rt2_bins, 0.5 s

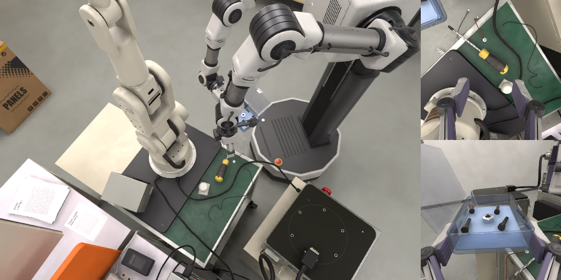R 444 106 172, -37 93 -1, 93 37 0, 87. L 529 264 206, -1 5 -100, -4 100 5, 60. Camera 645 680 1174, -5 -43 -90, -97 23 -5

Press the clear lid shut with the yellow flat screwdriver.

0 128 128 128 128 128 128 69 139 141 99 120 153 188 97
